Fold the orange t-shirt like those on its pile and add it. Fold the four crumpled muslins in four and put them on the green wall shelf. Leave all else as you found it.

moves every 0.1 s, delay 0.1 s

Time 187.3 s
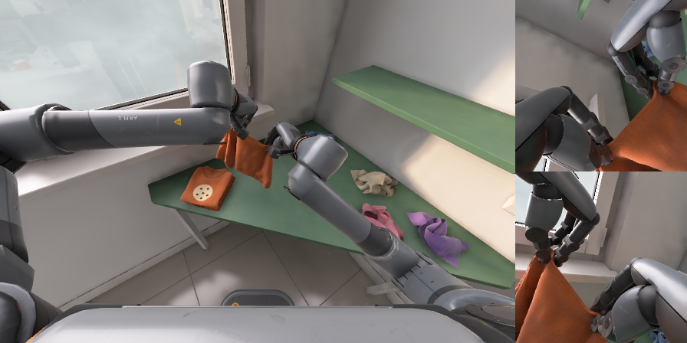C551 R511593350457583535504463593000t515539624i524553625m506555626r487547621e592613264 L488581356474591531436508423000t515464624i524449625m506447625r488456619e400543292 E500550

R501500500
hold
hold
hold
hold
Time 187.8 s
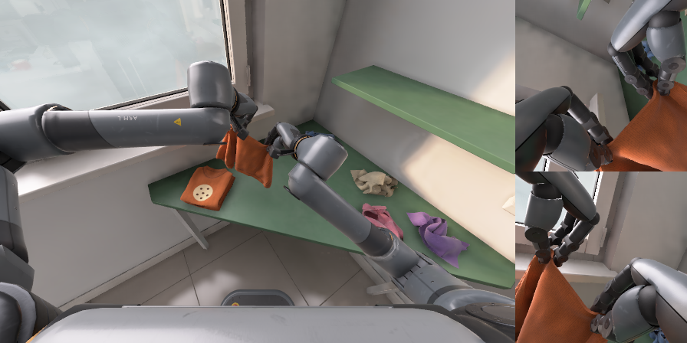C551 R511593350457583535504463593000t515539624i524553625m506555626r487547621e592613264 L488581356474591531436508423000t515464624i524449625m506447625r488456619e400543292 E500550

hold
hold
hold
hold
hold
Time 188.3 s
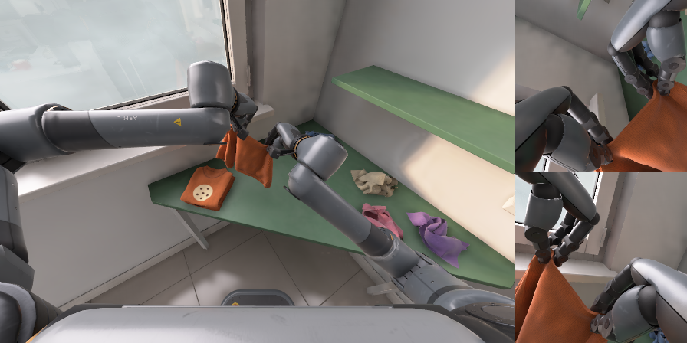C551 R511593350457583535504463593000t515539624i524553625m506555626r487547621e592613264 L488581356474591531436508423000t515464624i524449625m506447625r488456619e400543292 E500550

R504500497499500499500 L503500497499499499500
R508500494498499498500 L507501494498499498500
R512500491497498497500 L511502490497498497500
R516500488496497496500 L513504487496497496500
R518501486495496495500 L516506485495496495500
R519502484495496494500 L516507484494496494500e508502506
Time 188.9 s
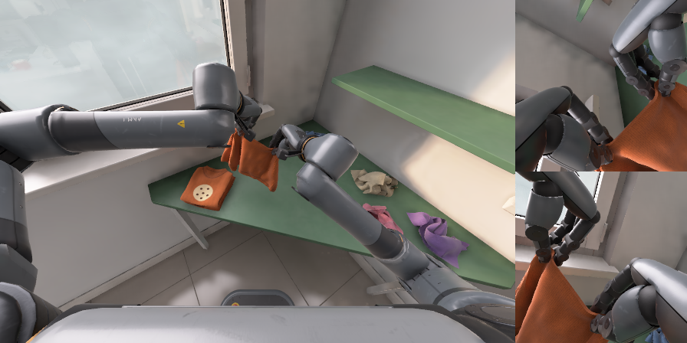C551 R517593346460587529499468595000t515539624i524553625m506555626r487547621e597610261 L493583351478594525440507420000t515464624i524449625m506447625r488456619e402545294 E500550

R519502484495497494500 L516508483494497494500e507501505
R517502485495497494500e470525485 L514508483495497494500
R514502487495497494500e423548480 L512509485495497495500
R511503488495497495500e410541482 L509509487495497495500
R510504488495498494500 L507510487495498495500
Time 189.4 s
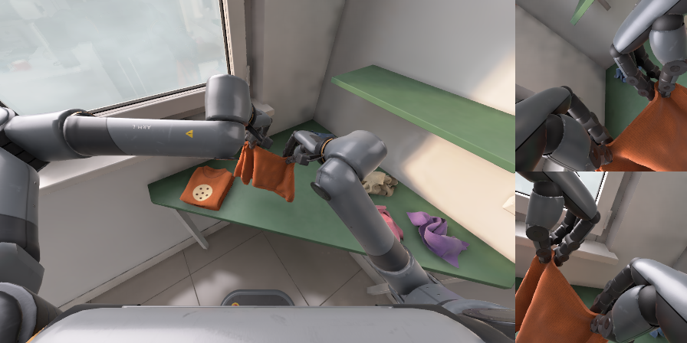C551 R526595338468593519490477597000t515539624i524553625m506555626r487547621e576623252 L501588342487598514446505416000t515464624i524449625m506447625r488456619e405547297 E500550

R511506487495498494500e462509494 L507511486495498495500
R511506487495498494500e453508493 L508512486495498495500
R508507487494499495500e426503491 L507512486496499495500
R504507488495499494500e441499493 L502513488496499495500
R500507488495499495500e471498496 L499514488495499495500
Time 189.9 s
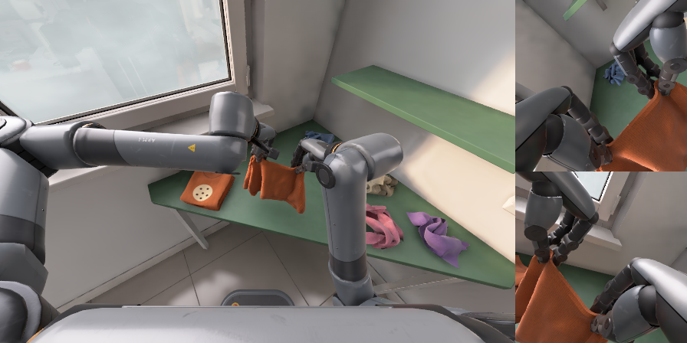C551 R531599330476597509485487598000t515539624i524553625m506555626r487547621e548625247 L505594335496600506449503414000t515464624i524449625m506447625r488456619e404552296 E500550

R500508489495499495500e491499497 L499515488495500495500
R500510488495500495500e496500494 L499516488495500495500
R498513487494500495500e500501491 L497519487494500496500
R495514487494500495500 L495520486494500496500
R496515489495500496500e512503489 L496520489495500496500
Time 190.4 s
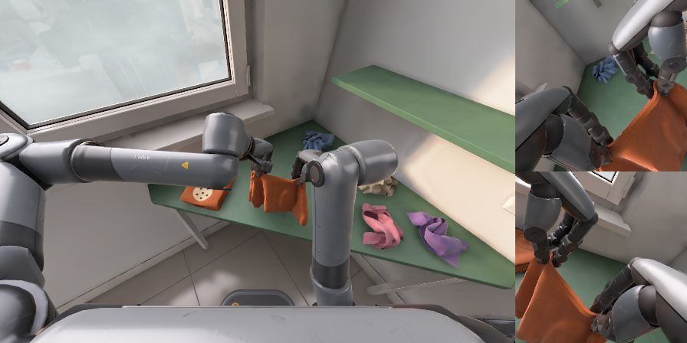C551 R531604323485599500484498599000t515539624i524553625m506555626r487547621e547626243 L505603328505600496450499414000t515464624i524449625m506447625r488456619e399558292 E500550

R498516492496499497500e521504490 L498520493496500497500
R500516498497499499500e530503496 L500518499
R502515505497500500500e533502501 L501516505498500500500
R503514512e531499506 L502515512
R503514518499500500500e528498509 L502514518
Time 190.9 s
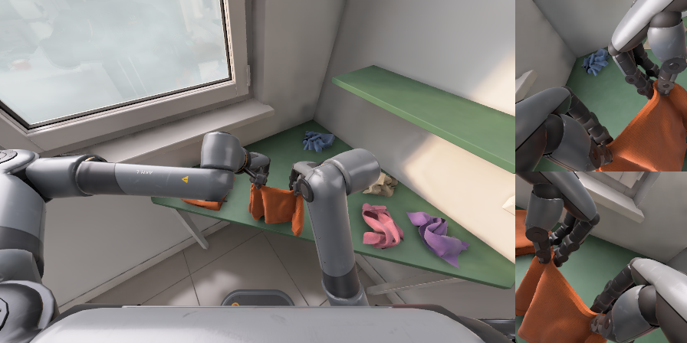C551 R531613322489599493483505598000t515539624i524553625m506555626r487547621e562627242 L505613327508599490450496414000t515464624i524449625m506447625r488456619e399563291 E500550

R503514521499500501500e526496512 L503513520499500500500
R504513522499500501500e520496512 L504513522498500501500
R505513521499500501500e511497510 L504513521
R504513520 L504513519499500500500
R503514519499500501500 L503514517
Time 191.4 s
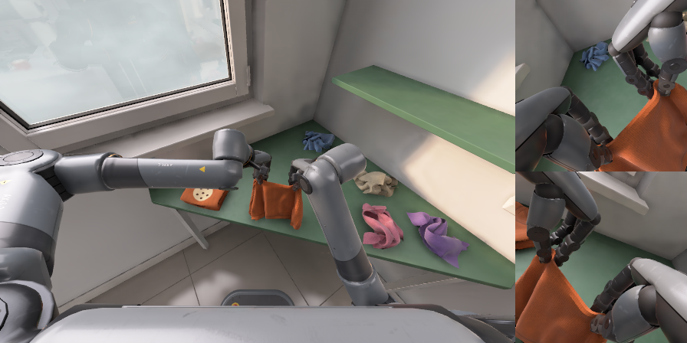C551 R533620333489599491483507598000t515539624i524553625m506555626r487547621e570625247 L506620337508599487450493414000t515464624i524449625m506447625r488456619e404565294 E500550

R503514517 L502514516499500500500
R504514517499500500500 L502514517
R504514517499500500500 L503514517499500500500
R504514517499500500500 L503515517
R503514517499500500500 L503514516499500501500
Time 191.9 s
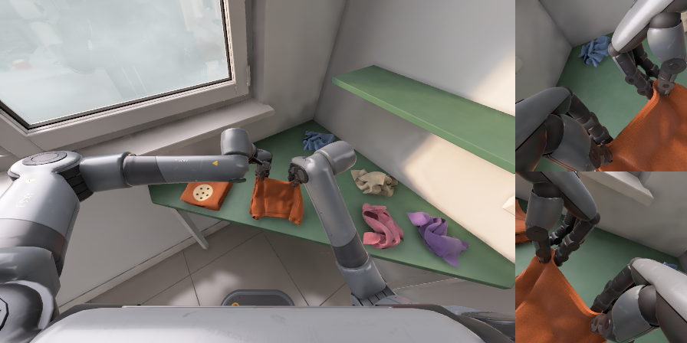C551 R534628342488599488483510598000t515539624i524553625m506555626r487547621e570624251 L508628347508599485450491414000t515464624i524449625m506447625r488456619e410569297 E500550

R503514517 L503514516499500501500
R503514517499500501500 L503514517499500500500
R504514517 L503514517499500500500
R504514517499500500500 L503514517499500500500
R503514517499500500500 L503513516499499500500e513501506
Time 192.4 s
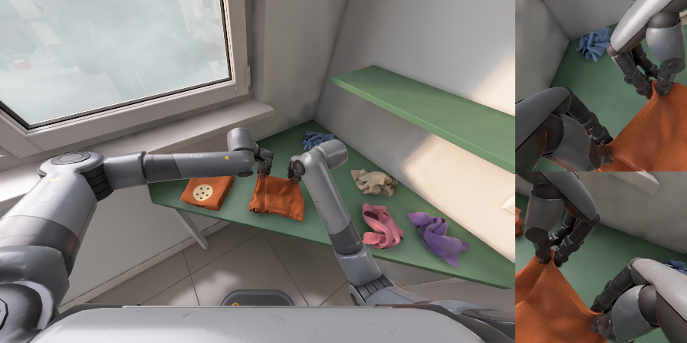C551 R536636351487598486483512598000t515539624i524553625m506555626r487547621e570623257 L510636356507598482450488414000t515464624i524449625m506447625r488456619e416572300 E500550

R503514516 L503513516499500500500
R503514516499500500500 L503514517499500500500
R504514516 L503514517499500501500
R504514517499500501500 L502514517499500501500
R504514517 L503513517499500500500
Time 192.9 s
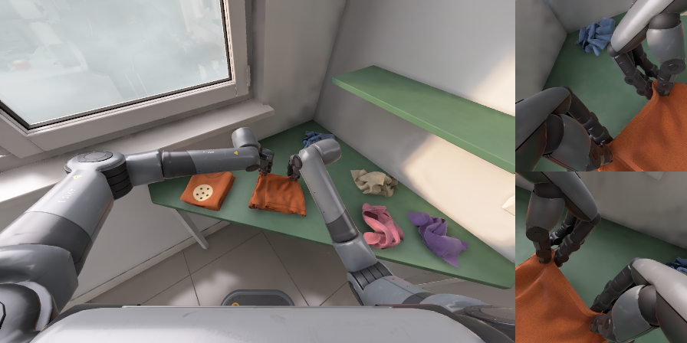C551 R538644360487598483483515597000t515539624i524553625m506555626r487547621e570621262 L512644365506598479450485415000t515464624i524449625m506447625r488456619e425574303 E500550

R503513516499501500500 L503512516
R503512514 L502511514500500500500
R502509511500500500500 L501509511
R501506507 L501506508500500500500
R501503504500500500500 L501503505
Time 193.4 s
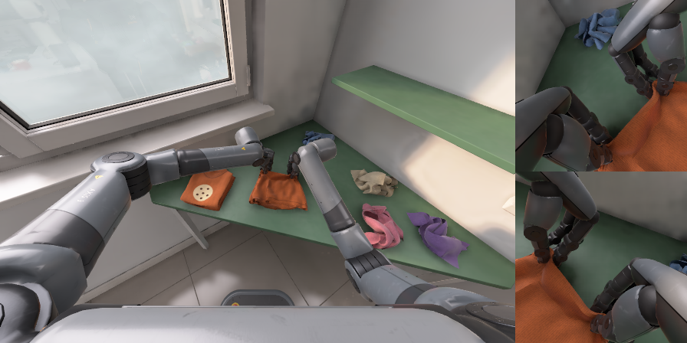C551 R539650367487597481483516597000t515539624i524553625m506555626r487547621e570619267 L513650372506597478450484415000t515464624i524449625m506447625r488456619e432576304 E500550

hold
hold
R500500500
hold
Rt504524489i499487494m500491495r500503500 Lt505474489i499515493m500507496r500497501
R500500501t503507496i500501498m500502498r499510500 L500500501t503491496i500498500m500496499r499489502
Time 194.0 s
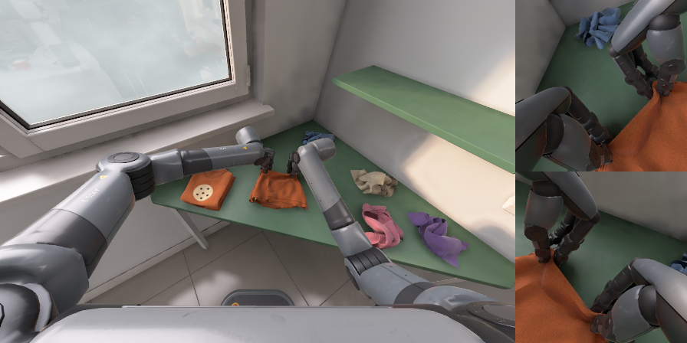C551 R539651368487597481483516597000t515539624i524553625m506555626r487548621e570619268 L513651373506597478450484415000t515464624i524449625m506447625r488455619e433576304 E500550

R500500502t502489500i501513501m500509498r498519500 L500500502t502510500i501486501m500483501r498479503
R500500502t501482500i502517500m500515499r498520500 L500500503t502516500i502482499m500486499r498477502
R500500502t501480501i502518500m500514500 Lt501519501i502482499m500487499r499486500
R500500502t500489500i501509499r499508500 L500500502t500510500i501490499r499492499
R500500502t500497500i500503500m500503500 L500500502t500503500r500496499
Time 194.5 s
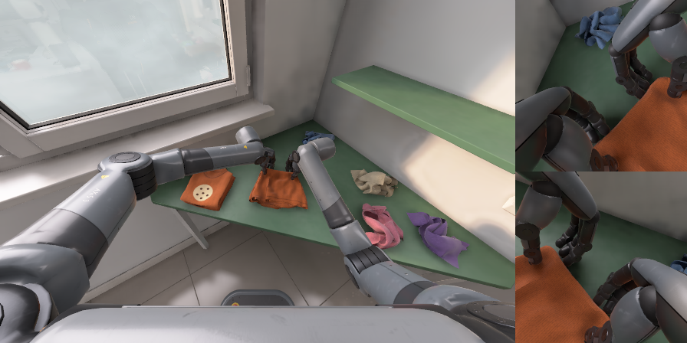C551 R539651369487597481483516597035t517521623i526573624m506572625r485570621e569618269 L513651374506597478450484415034t517479624i526428625m506429624r485431621e434576305 E500550

R500500502500499500500 L500500502500500501500t500499500
R500500502 L500500502i500501500
R500500502i500499500 L500500502
R500500502
R500499502 L501500501
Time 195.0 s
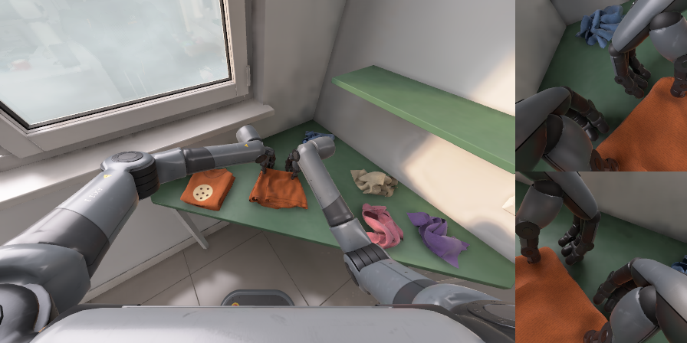C551 R539651371487597481482516597034t517521623i526572625m506572624r485572621e569618270 L513651375505597478450484415033t517478624i526428625m506428624r485428621e435576305 E500550

L500500501
L500499501
hold
R500500500 L500500500
Rt500499500i500501500m500501500r500501500 Li500499500
R501496501t500496500i500504500m500504500r500504500 L500496500500499500500t500505500i500495500m500495500r500495500
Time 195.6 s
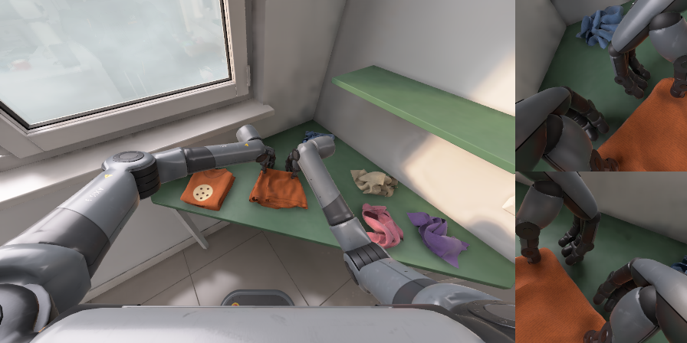C551 R539651371487597481482516597034t517521623i526572625m506572624r485572621e569617270 L513651376505597478450484415033t517478624i526428625m506428624r485428621e435576305 E500550

R501489502501500500500 L500490502501499499500
R502481502503501500500 L500481503503500499500
R503474501504501500500t500499500 L499475502504500499500
R505472498505499499500 L496472500505500499500e484486501
R507474495507498498500 L493472498505501500500
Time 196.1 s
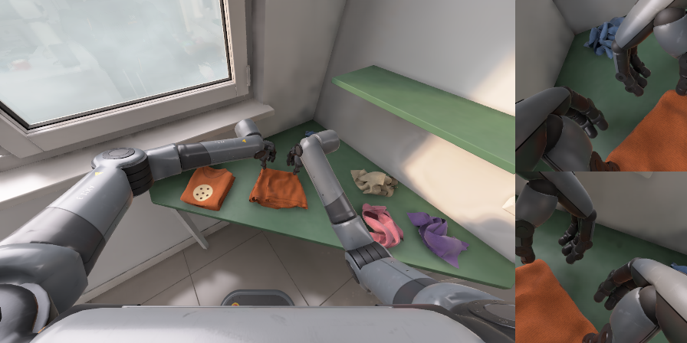C551 R541640372487598487483511598042t517518623i526575625m506576625r485576621e571617270 L512641377507598484450489414043t517483624i526424625m506423624r485423621e430572305 E500550

R511478488508496496500 L488475495506504501500
R517481480509492495500 L482479490507506502500
R520485473509489495500 L476482486507507503500
R521487469509488496500 L473483483507508503500
R519489468508487498500 L474486482505509503500
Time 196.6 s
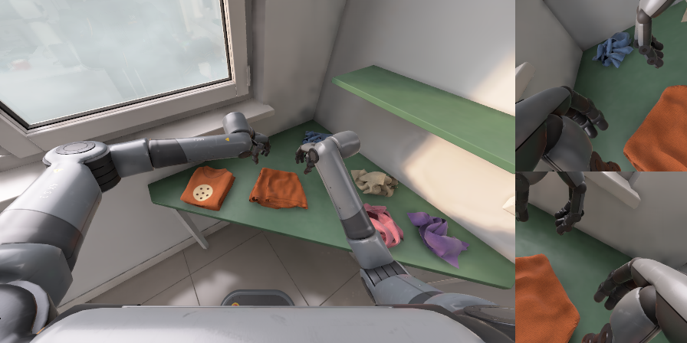C551 R550631361496600503468496595042t517518623i526576625m506576625r485576621e580620257 L501629371502600497442498419043t517483624i526424625m506423624r485423621e414566301 E500550

R515492469506487499500 L476488482503509502500
R511494470505487501500 L477490482501508501500
R507495471503487502500 L478491481500507500500
R505496469503487502500 L479492479499507500500
R503496468502487502500 L480493478499507500500
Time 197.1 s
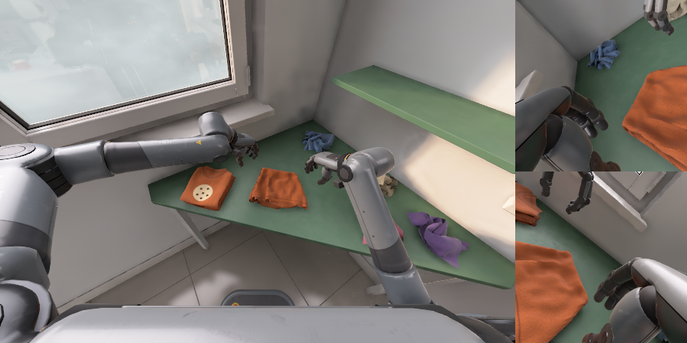C551 R556627345493599512447486583042t517518623i526576625m506576625r485576621e588621240 L489623361500600500430500428043t517483624i526424625m506423624r485423621e400560292 E500550

R501497469502487502500 L481494479499506500500e481484484
R499498472501488502500 L483495480499505500500e483486484
R499499477500490502500 L487497484499504500500
R499500484500493501500 L491499488499503500500
R499501491500496500500 L495500493
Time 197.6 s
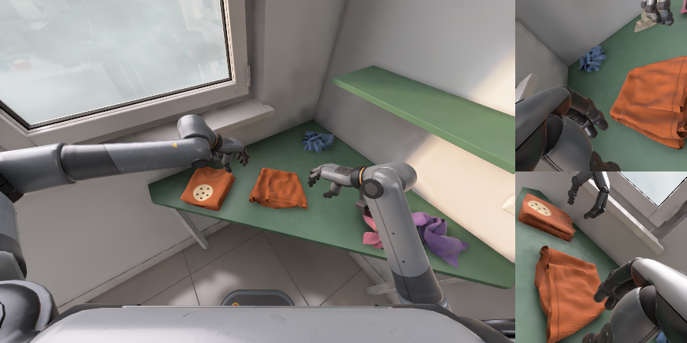C551 R556626331488598513432482571042t517518623i526576625m506576625r485576621e591619229 L481621351500600500424500435043t517483624i526424625m506423624r485423621e392555284 E500550

hold
R500500499
hold
L500500500500501500500t500498500i500501500r500501500
R502500499 L503500499500502500500t500493500i500505500m500505500r500505500
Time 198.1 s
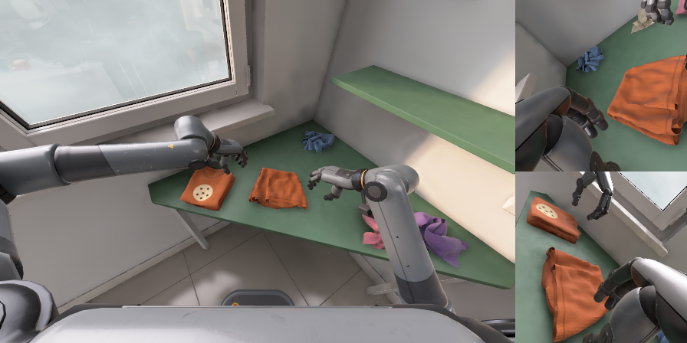C551 R556626330488598513431483570042t517518623i526576625m506576625r485576621e591619228 L481621350500600500424500436043t517483624i526424625m506423624r485423621e392554283 E500550

R506500498 L507500498500503500500t500494500
R512500496500501501500 L513501497500505500500t500495500i500505500r500505500
R517500493 L519501496500507500500t499500500i500501500m500499500r500504500
R521499492500502501500 L525502494500508500500t500494499i500504499m500501500
R524500491500502500500 L529503494500509500500t500499500i500502500m500503500
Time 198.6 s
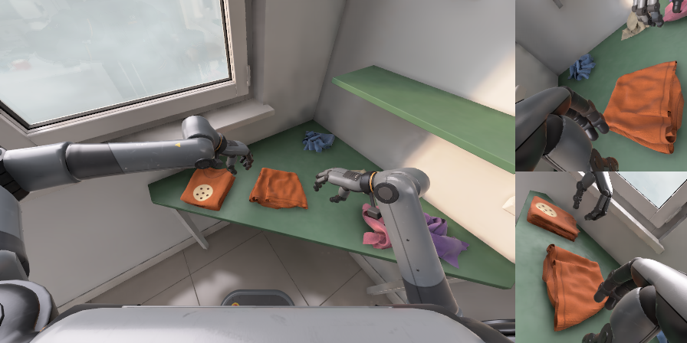C551 R563626328487598513432482571042t517518623i526576625m506576625r485576621e593618224 L489622349500600499417500444031t517476624i526430625m506427624r485430621e395556288 E500550

R524500491501502500500 L530504493501510500500t501495499i500503500m500502500
R524500491501502501500 L530505493501510500500t501490498i499506499m500503499
R521500491500503501500 L529505493500510500500t500499500i500501500m500501500e518503515
R520500492500503500500 L529505492500510500500t499504501i500498500
R518500493501502500500 L529506492500509500500
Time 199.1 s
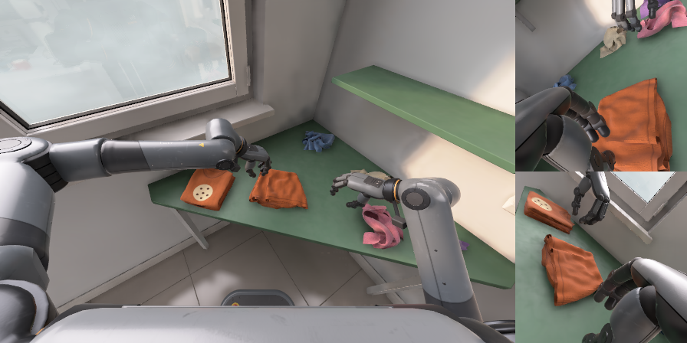C551 R575626323487598515436480574042t517518623i526576625m506576625r485576621e593616217 L505624345500600500408500460023t517471623i525433624m506431624r485431621e405559296 E500550

R516500493501502501500 L529507492500508500500
R514501493500502501500 L529507492500507500500t500502500
R513501494500502501500 L530507491500508500500
R513502494501503501500e494500493 L532508490500508500500
R513502493501503500500e492500491 L533509490501508500500
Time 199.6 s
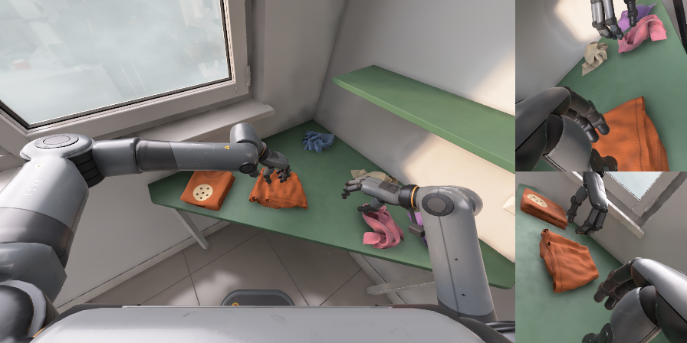C551 R583626320485597517440478576042t517518623i526576625m506576625r485576621e592616212 L522628341499600499403499475028t516476623i526431624m506431624r485431621e417563303 E500550

R512503493501503500500e494499491 L533510490501508500500
R511503494501502501500 L532511490500508499500
R510503495501502501500 L529512491500507499500
R508502496501502501500 L527513492500506500500
R506502496501502501500 L525515493500505500500
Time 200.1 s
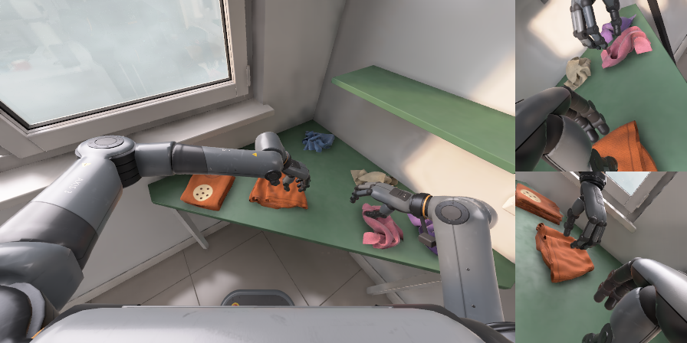C551 R589628317485597520443475579042t517518623i526576625m506576625r485576621e589615208 L539635336500600500401500488028t517476623i526431624m506431624r485431621e432568307 E500550

R505502497 L521516493500504500500e521507502
R503501498501501500500 L517518494e518507501
L513519496501501499500
R500500500 L509522497
R500500500 L506524499
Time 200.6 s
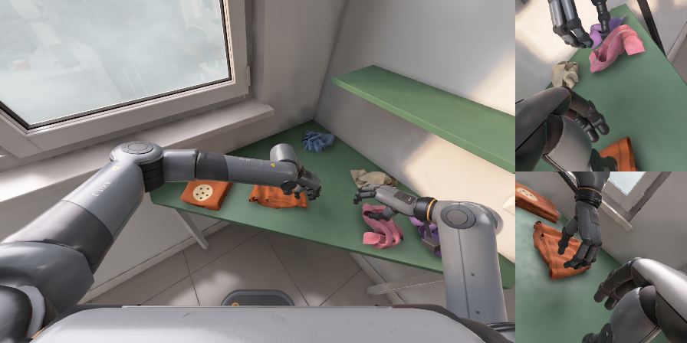C551 R590629316485597521445474579042t517518623i526576625m506576625r485576621e588615207 L547645333500600500400500492028t517476623i526431624m506431624r485431621e441573307 E500550

L503522499
L502516499
L501509500
hold
hold
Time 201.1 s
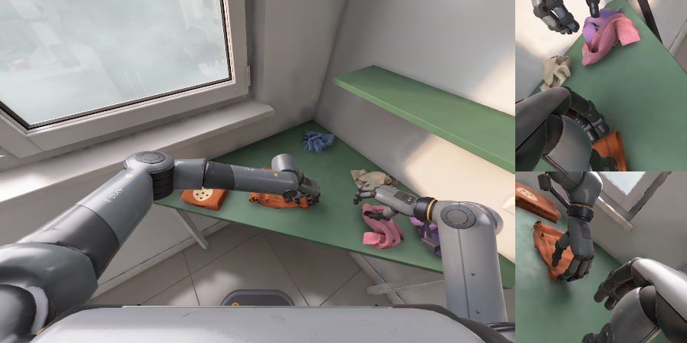C551 R590629316485597521445474579042t517518623i526576625m506576625r485576621e589615207 L549652333500600500400500492028t517476623i526431624m506431624r485431621e444577306 E500550

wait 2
L500501499
L500503499
L500503500
L500503500
L500503500
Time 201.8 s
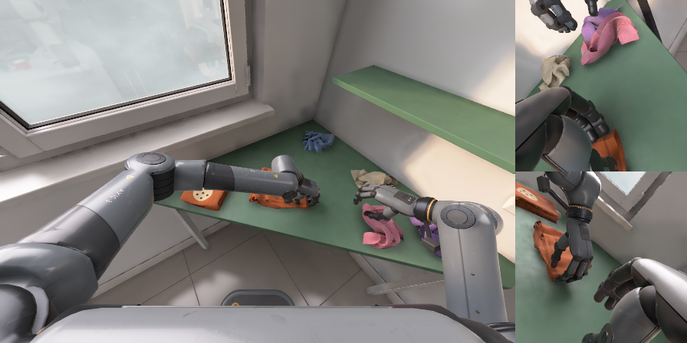C551 R590629316485597521445474579042t517518623i526576625m506576625r485576621e589615207 L549654333500600500400500492028t517476623i526431624m506431624r485431621e444578306 E500550

L500503500
L500503500
L499503500
L499503500t501499500
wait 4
Lt501497500i500502500m500503500r500503500
Lt501495500i500504500m500504500r500505500
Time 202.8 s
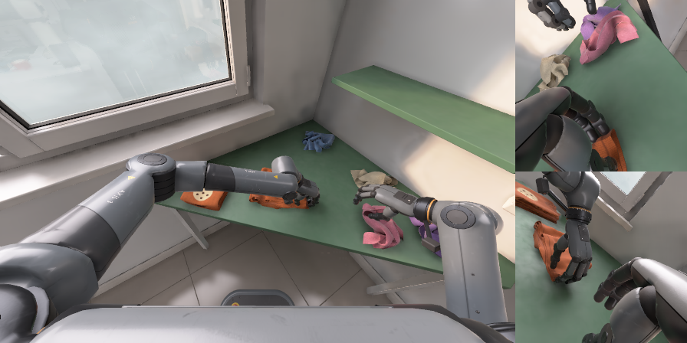C551 R591629316485597521445474579042t517518623i526576625m506576625r485576621e589615207 L549654333500600500400500492028t516476623i526431624m506431624r485431621e445578306 E500550

Lm500505500r500505500
Lt500495500i500504500m500505500r500505500
Lt500495500i500504500m500505500r500505500
Li500504500m500505500r500505500
Lt501495500i500504500m500505500r500505500
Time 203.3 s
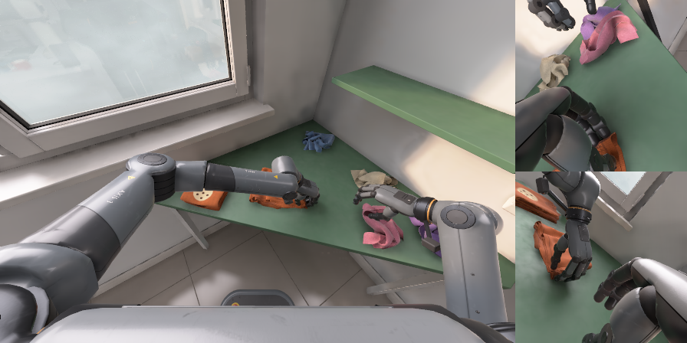C551 R591629316485597521445474579042t517518623i526576625m506576625r485576621e589615207 L549654333500600500400500492017t516472624i525438624m506439624r486439621e445578306 E500550

Lt501494500i500504500m500505500r500505500
Lt501494500i500504500m500505500r500505500
Lt501493499i500504500m500505500r500505500
Lt501498499i500505500m500505500r500506500
Li500505500m500505500r501506500
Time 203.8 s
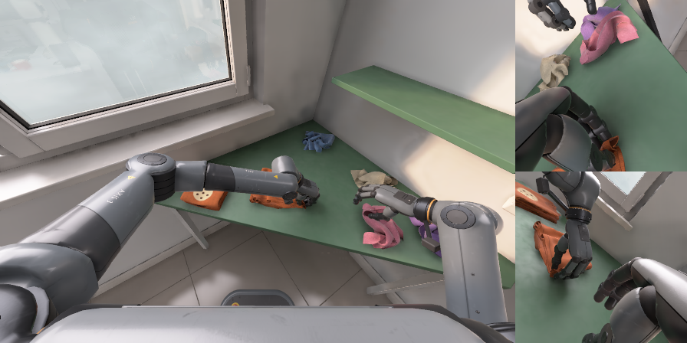C551 R591629316485597521445474579042t517518623i526576625m506576625r485576621e589615207 L549654333500600500400500492006t516468624i524444625m506446625r487447621e445578306 E500550

Li500505500m500505500r500506500
Li500505500m500505500
Li500505499
Lt500497500i500502499m500501499
Lt502486496i499507497m500504497
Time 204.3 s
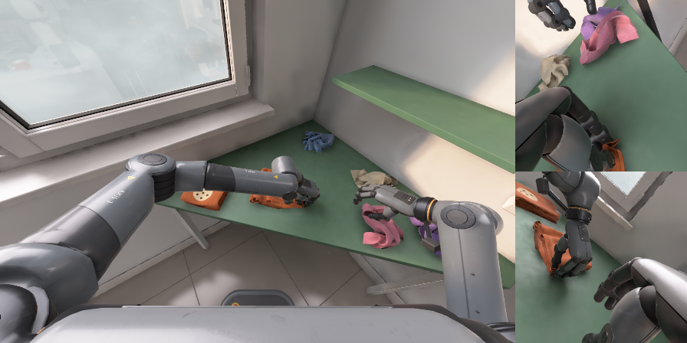C551 R590629316485597521445474579042t517518623i526576625m506576625r485576621e589615207 L549654333500600500400500492002t516469624i524450624m506451625r487453621e445578306 E500550

L499503501t503476492i499511495m500507496
Lt504471488i499515493m500508495
R500500501 L499503501m500508496
Lm500508496
Lt504473489
Li499516493m500509496
hold
L499504501t504472488m500510495
Li499517492
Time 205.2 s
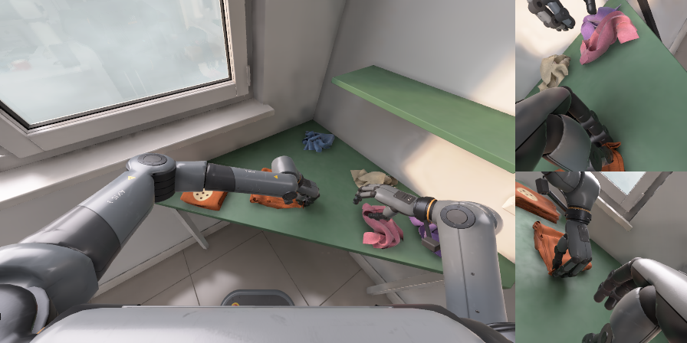C551 R590628316485597521445474579042t517518623i526576625m506576625r485576621e589615208 L549654333500600500400500492000t516465623i524450624m506452625r487453621e445578306 E500550

hold
hold
L499503500
R500500500
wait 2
L500500500
L499500501500500499500
L497500501500500498500
R500500500 L496496501500501496500
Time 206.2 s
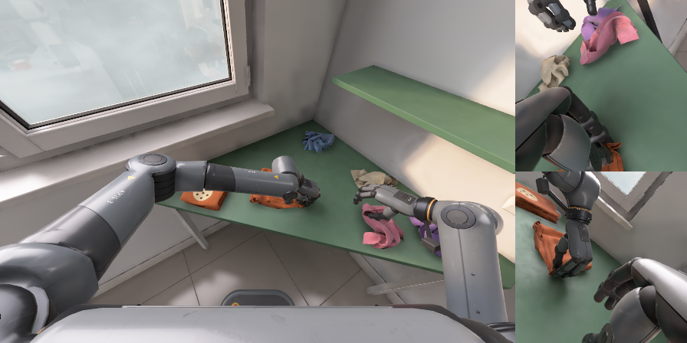C551 R590629316485597521445474579042t517518623i526576625m506576625r485576621e588615207 L549654333501600500400501492000t516465623i524450625m506452625r487453621e443578305 E500550

L496492500500501494500
L495490500500501492500
L494490500500501491500
L493490501500502490500
L492491501500502489500
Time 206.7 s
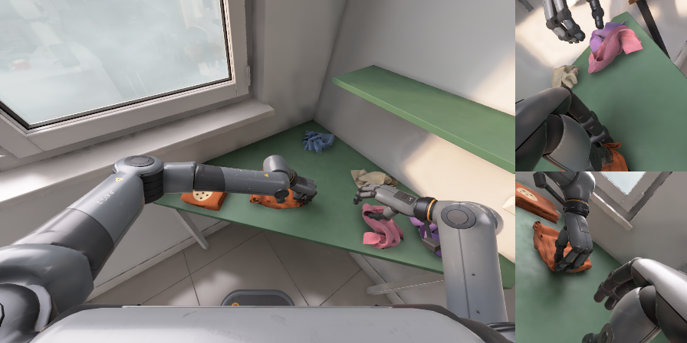C551 R590629316485597521445474579042t517518623i526576625m506576625r485576621e589615207 L547650333514599501401514494000t516465623i524450625m506452625r487453621e435579304 E500550

L491493501500502489500
L491494501500503488500
L491494501500503488500
L491495501500502489500
L493497500499502492500
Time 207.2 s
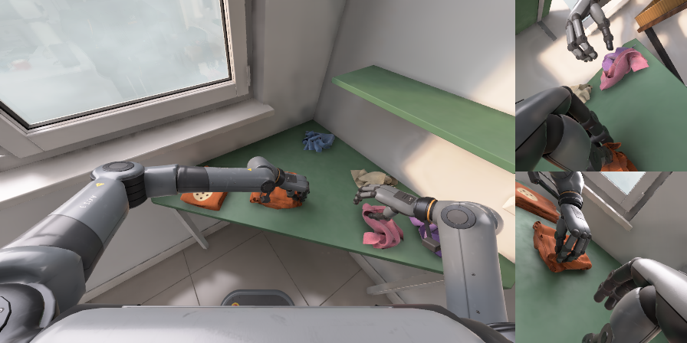C551 R590629316485597521445474579042t517518623i526576625m506576625r485576621e589615207 L542645334535594501407535498000t516464623i524450625m506452625r487453621e426582300 E500550

L495499500499502494500
L498500501500501497500
L499500501
hold
hold
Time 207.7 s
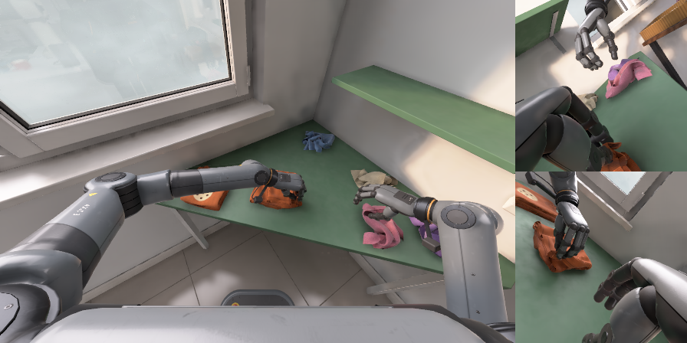C551 R590629316485597521445474579042t517518623i526576625m506576625r485576621e589615207 L541645334542591500409542500000t516464623i524450625m506452625r487453621e424585298 E500550

L498500500500501498500
L496501500499501496500
L493502500499502494500
L491502500499503492500
L489502501499503491500
